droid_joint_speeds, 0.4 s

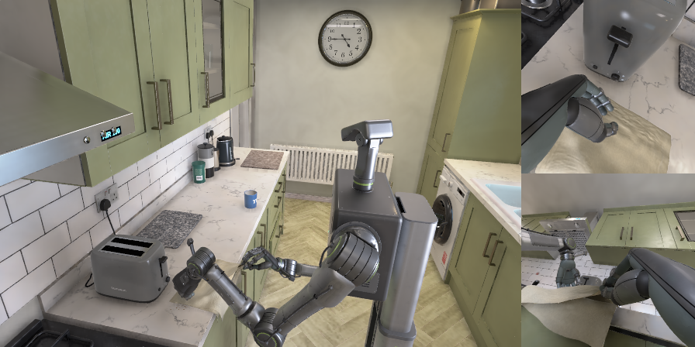R joints -17 -3 102 132 -52 -115, 475 -121 929, 76 64 -11, 17 -3 98, 0, tips 18 52 148, 26 59 149, 7 62 151, -14 52 142, -33 60 130. L joints 28 -6 106 11 -102 68, 650 47 956, 0 -74 -67, -74 -45 50, 25, tips 18 -35 148, 25 -77 149, 5 -77 149, -15 -78 144, -33 -79 130. Torso joints 795. Camera 172 999 1828, 20 -91 -37, -97 -22 2

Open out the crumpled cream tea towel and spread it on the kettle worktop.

[0.00, 0.00, 0.00, 0.00, 0.00, 0.00, 1.00, 0.000, 0.000, 0.000, 0.000, 0.000, 0.000, 0.000, 0.000, 0.000, 0.000, 0.000, 0.000, 0.000, 0.000, 0.000, -0.03, -0.01, -0.03, -0.01, 0.05, -0.02, 0.78, 0.000, 0.000, 0.000, 0.000, 0.000, 0.000, 0.000, 0.000, 0.000, 0.000, 0.000, 0.000, 0.000, 0.000, 0.000, 0.000]
